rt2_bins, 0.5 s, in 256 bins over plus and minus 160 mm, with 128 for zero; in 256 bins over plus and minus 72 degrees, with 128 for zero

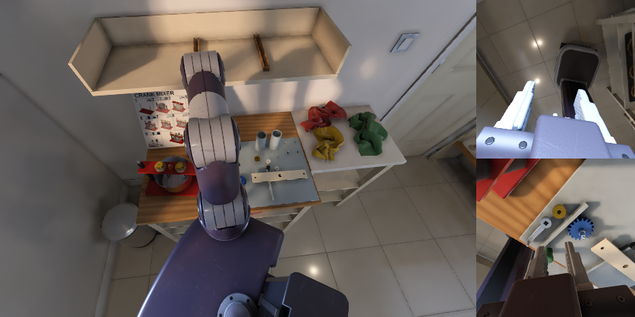R 175 -404 139, -17 8 -98, -15 -99 -5, 28. L 260 249 293, 0 0 -100, 0 -100 0, 60. Base. Head -67 58. Camera -32 -65 896, 21 -48 -85, -92 -40 0

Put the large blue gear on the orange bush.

0 93 96 95 126 136 128 180 128 128 128 128 128 128 92 128 128 128 128 128
